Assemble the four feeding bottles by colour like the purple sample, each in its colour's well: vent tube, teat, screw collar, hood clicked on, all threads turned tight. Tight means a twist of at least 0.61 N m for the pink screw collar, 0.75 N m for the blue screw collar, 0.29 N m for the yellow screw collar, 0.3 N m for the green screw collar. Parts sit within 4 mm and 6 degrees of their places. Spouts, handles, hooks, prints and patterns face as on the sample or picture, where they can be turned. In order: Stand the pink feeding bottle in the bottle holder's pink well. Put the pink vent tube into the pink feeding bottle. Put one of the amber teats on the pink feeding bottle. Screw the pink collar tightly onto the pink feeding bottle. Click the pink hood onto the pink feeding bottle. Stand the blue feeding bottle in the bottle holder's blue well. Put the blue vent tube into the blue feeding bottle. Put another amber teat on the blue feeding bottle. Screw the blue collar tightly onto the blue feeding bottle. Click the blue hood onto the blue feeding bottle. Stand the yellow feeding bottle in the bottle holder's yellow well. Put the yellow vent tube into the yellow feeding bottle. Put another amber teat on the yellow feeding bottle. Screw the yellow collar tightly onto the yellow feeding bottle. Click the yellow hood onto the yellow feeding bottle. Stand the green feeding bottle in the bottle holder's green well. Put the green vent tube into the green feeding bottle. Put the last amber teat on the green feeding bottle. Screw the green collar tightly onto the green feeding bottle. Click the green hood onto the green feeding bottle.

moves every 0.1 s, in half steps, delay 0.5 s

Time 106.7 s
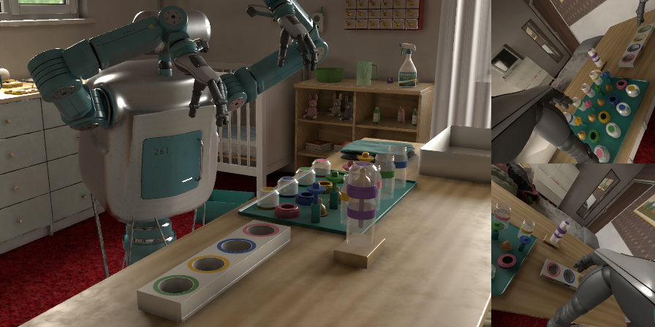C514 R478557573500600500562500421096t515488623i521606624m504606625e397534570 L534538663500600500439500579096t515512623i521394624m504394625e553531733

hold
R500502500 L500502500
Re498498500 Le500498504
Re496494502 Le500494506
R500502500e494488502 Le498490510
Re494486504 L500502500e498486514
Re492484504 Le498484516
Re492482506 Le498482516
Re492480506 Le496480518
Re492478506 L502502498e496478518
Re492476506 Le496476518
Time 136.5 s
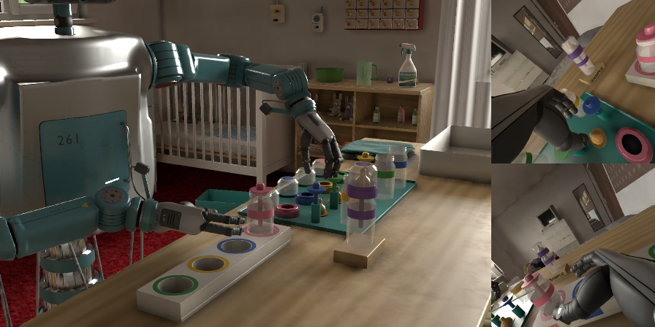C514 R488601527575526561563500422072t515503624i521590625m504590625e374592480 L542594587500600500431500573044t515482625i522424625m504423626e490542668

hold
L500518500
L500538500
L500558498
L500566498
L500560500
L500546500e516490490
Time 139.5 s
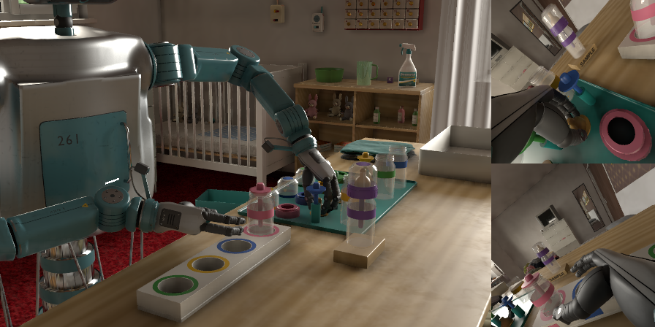C514 R488601527575526561563500422072t515503624i521590625m504590625e374592480 L543616587500600500431500573026t515475624i522435625m504434625e496539664

L500444500
L500424500
L500406498
L494396492500502500500e488504508
L484398480500508500500t500490498i500505499m501506498e500504502
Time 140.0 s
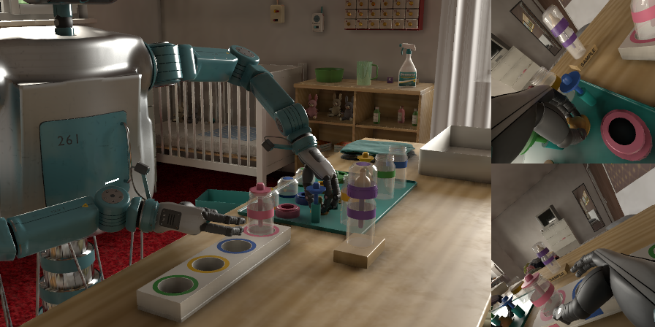C514 R488601527575526561563500422072t515503624i521590625m504590625e374592480 L543615588500600500431500573024t516473624i521434625m503435626e495539665

L475410467500518500500e512500492
L465430457500528500500t500488497i500506498
L461450451500534500500
L457466447500536502500t500490498i499504499
L457476447500536502500t500492498i499503499
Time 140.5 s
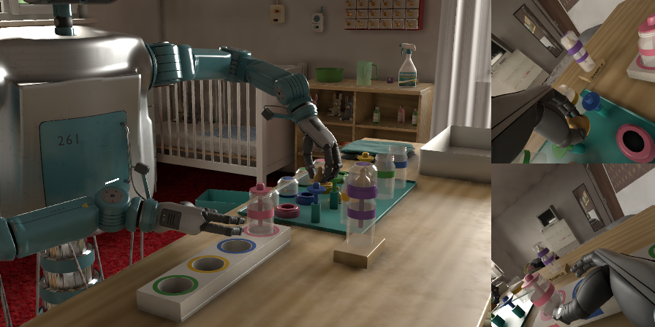C514 R488601527575526561563500422072t515503624i521590625m504590625e374592480 L542594587500600500432500573024t516473624i521434625m503435626e491538668

L457484447500536500500m500505498
L457492447500536500500
L459496447500536500500
L459496447500536500500
L457498447498536502500
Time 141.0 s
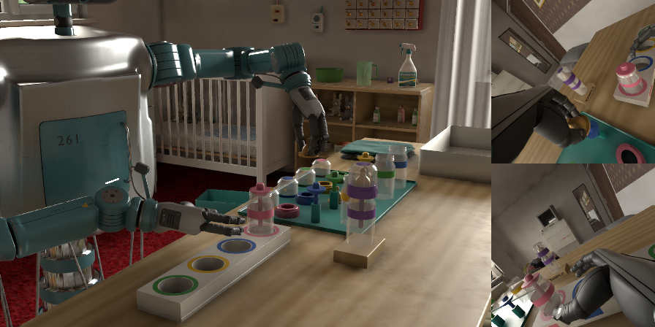C514 R488601527575526560563500422072t515503624i521590625m504590625e374592480 L533577576500600500452500588023t515473624i521435625m504435626e497537664

L457502449498538502500
L457504449500538500500
L459508447500536500500
L457512447500536500500
L461520453500530500500
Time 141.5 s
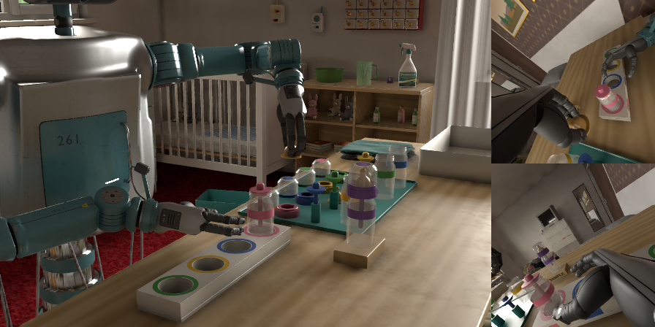C514 R488601527575526560563500422072t515503624i521590625m504590625e374592480 L522574562501600501483499599024t515473624i521435625m504435626e506533655

L469526463498522500500e521490458
L481528476500512502500
L490522488
L496516496500502500500
hold
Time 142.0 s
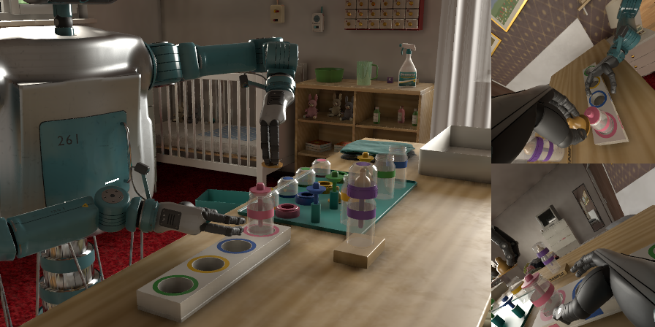C514 R488601527575526560563500422072t515503624i521590625m504590625e374592480 L510576548500600501517499598024t515473624i521435625m504435626e515530642

L500502500
hold
hold
hold
L498508502
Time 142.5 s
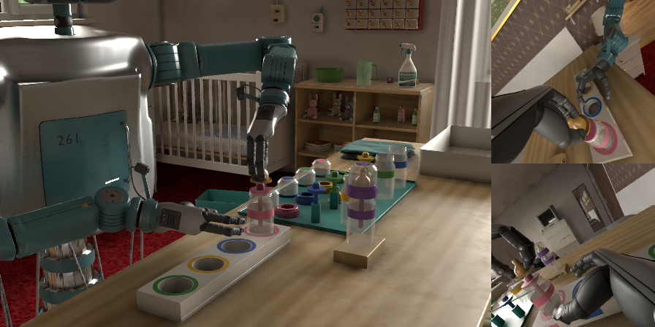C514 R488601527575526560563500422072t515503624i521590625m504590625e374592480 L506581542500600501528499596024t515473624i521435625m504435626e518529635

L496516504
L496520502
L500518500
L500510500
hold
hold
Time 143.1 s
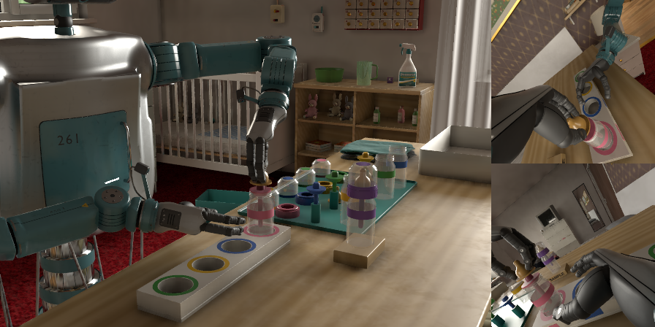C514 R488601527575526561563500422072t515503624i521590625m504590625e374592480 L505583542500600500528500596024t515473624i521435625m504435626e518529635

hold
L500502500t500493499i500503500m500503499
Lt500498500i500501500m500501500
L500502500t500501500i500499500m500499500
L500500500t500501500m500499500
L500488500t500502500i500498500m500498500
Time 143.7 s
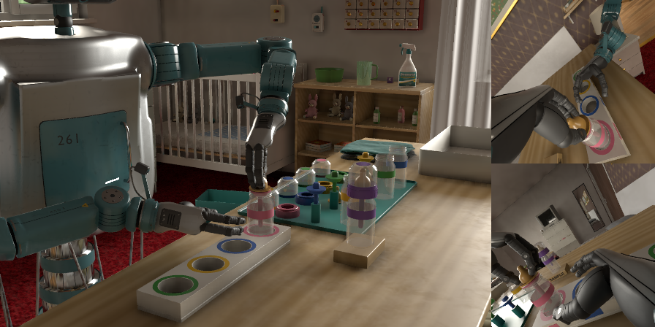C514 R488601527575526561563500422072t515503624i521590625m504590625e374592480 L505586542500600500528500596024t515473624i521435625m504435626e518530636

L502470502t500502500i500497500m500497500
L504450508500502500500t500505500i500494500m500493500
L506440514500508500500t500510499i500488500m500488499
L511450526500518500500t500515499i500484500m500485499
R502500502 L515466536500530500500t500517500i500482501m500483500
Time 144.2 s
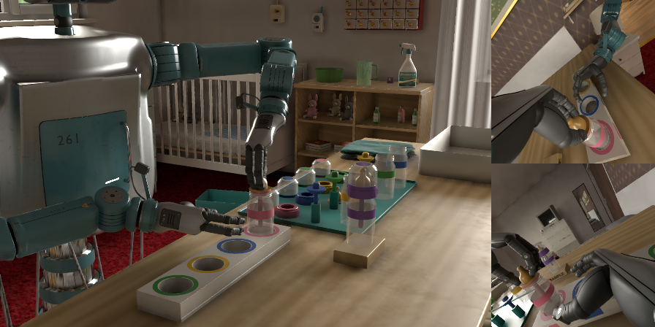C514 R488601527575526561563500422072t515503624i521590625m504590625e374592480 L505586542500600500528500596026t515475625i521434625m504434626e518530636

R514502510 L517486542500536500500i500488500
R527506523 L517502542500538500500
R539508531 L519514544502538500500
R545508535e547508533 L519520544502538500500
R545506537e549504533 L517524544500538500500
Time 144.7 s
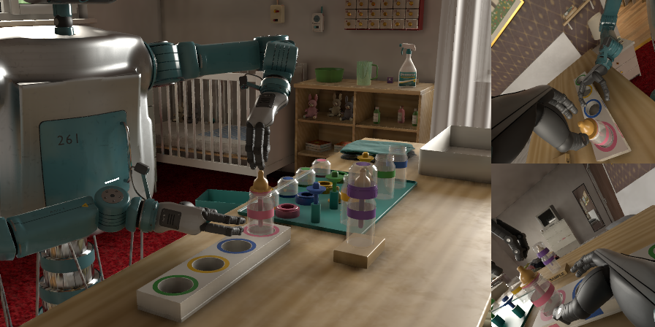C514 R487601527575526561563500422072t515503624i521590625m504590625e374592480 L506574545500600500534500594048t515484624i521422625m504422625e517528638

R543506535502502500500e545502533 L517528542500538500500
R535504529e535502529 L517532542500538500500
R526504521e523502523 L517534544502538500500
R520504514 L517536544502538500500
R518502514 L517536542500540500500
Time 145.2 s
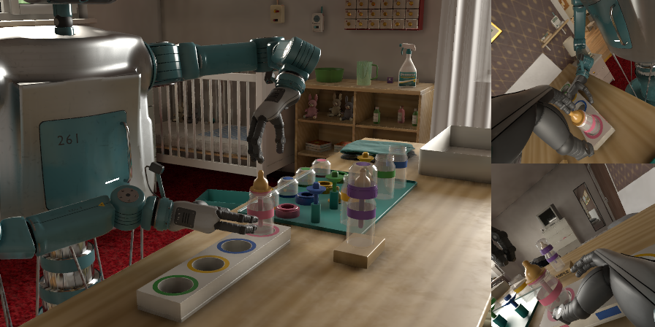C514 R495602533575526561563500422072t515503624i521590625m504590625e382593486 L511575557500600500564500577072t515497625i521410625m504410626e515530643

L517540542500540500500
R504500504 L519542542500538500500
R500502500 L517544542500538498500
L517546544502538498500
L517554544502538500500
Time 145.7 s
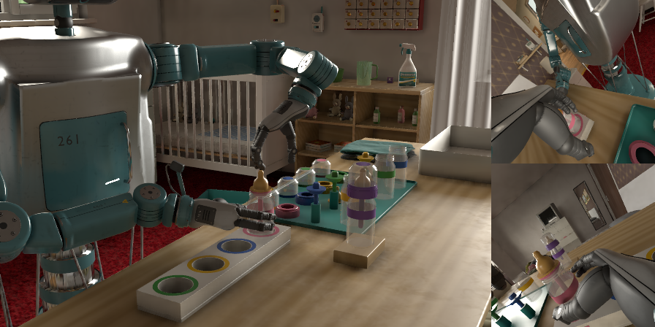C514 R504603540576525560562501422072t515503624i521590625m504590625e391594494 L516583569500600500586500550072t515497625i521410625m504410626e514531643

L517558540500534500500e506502490
L513558532500524498500
L509550522500512498500
L504538514500506500500
L504526506
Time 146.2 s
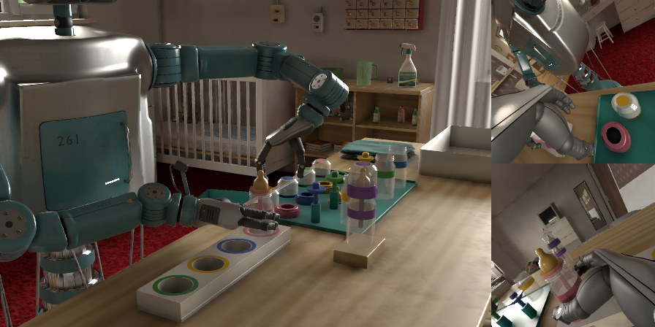C514 R505604541576525560562500422072t515503624i521590625m504590625e392594495 L520595580500600500599500517072t515497625i521410625m504410626e515533642

hold
L500504500
hold
hold
hold
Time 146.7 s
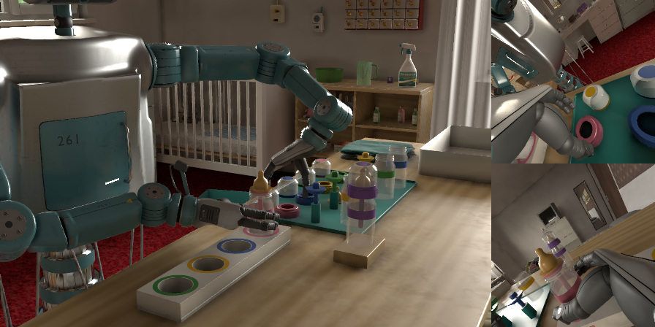C514 R505604541576526560562501422072t515503624i521590625m504590625e392594495 L523608588500600500600500498072t515497625i521410625m504410626e516535640

Rt500506500i500495500m500495500 L500510498
L500522498
Rt500506500i500495500m500495500 L500528500
Rt500505500i500495500m500495500 L500524500
Rt500505500i500495500m500495500 L500520500
Rt500505500i500495500m500495500 L500516500
Rt500504500i500495500m500495500 L500510500
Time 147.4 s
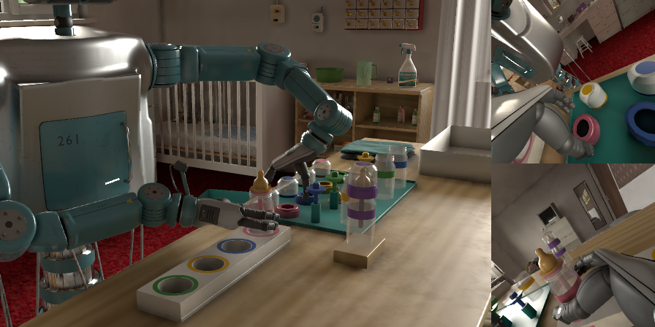C514 R505604541576526560562501422070t515504624i521589625m504589625e392594495 L523611588500600500600500498072t515497625i521410625m504410626e516535639

Rt500499500i500495500m500495500
Rt501508500m500498500
Rt502527496i499485498m500493498
Rt504543488i499475494m500487496
Rt504546484i499471492m500485495
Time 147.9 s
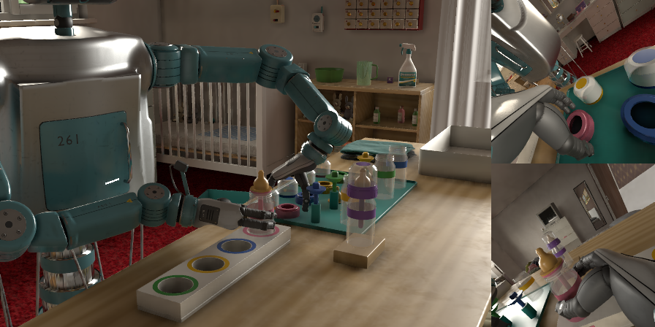C514 R505604541576526560562501422054t515512624i521581625m504581625e392594495 L523617588500600500600500498072t515497625i521410625m504410626e517537637

Rt504546483i499469491m500482495
hold
Ri500468490m501481495 Lt500498500i500503500m500503500
Lt500495500i500505500m500505500
Li500506500
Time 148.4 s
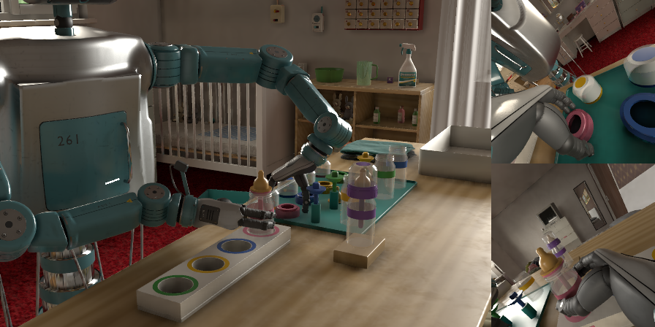C514 R505604541576526560562500422049t515515624i521578625m504579625e392594495 L523617588500600500600500498072t515497625i521410625m504410626e517537637

Lt500496500i500505500m500505499
Lt500496500i500505500m500505499
Lt500496500i500505500m500505500
Lt500496500i500505500m500505500
Lt500496500i500505500m500505500
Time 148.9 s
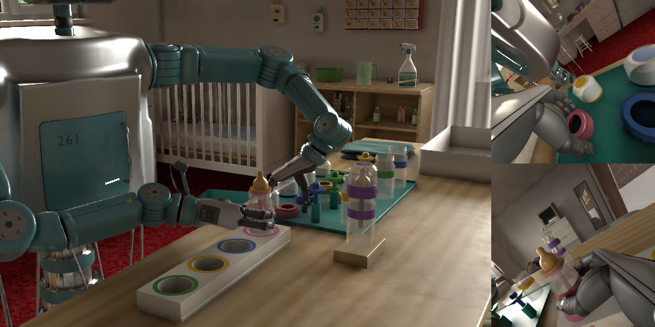C514 R505604541576526560562500422048t515515624i522578625m504579625e392594495 L523617588500600500600500498066t515494625i521413625m504413626e517537637

Lt500501500i500499500m500505500
Lt500490499i500506499m500502499
Lt501478497i500512498m501505499
Lt502468494i500518497m501508498
L500498500t502471495
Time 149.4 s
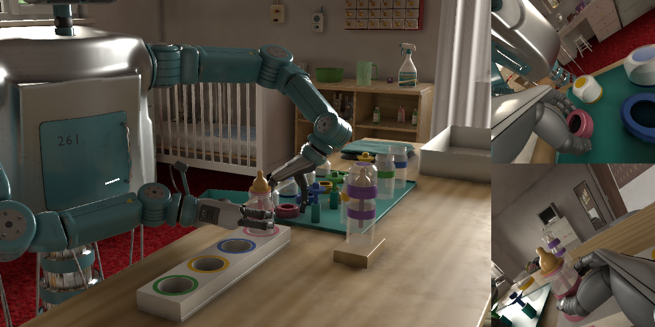C514 R505604541576526560562501422048t515515624i522578625m504579625e392594495 L523617588500600500600500498055t515490625i521420625m504421625e517537637

L500488498t502470494i499520497m500512498
L498474494500498500500i499521496
L494456486500492500500
L491440478502486500500
L487430466500478500500
L483428458500470500500
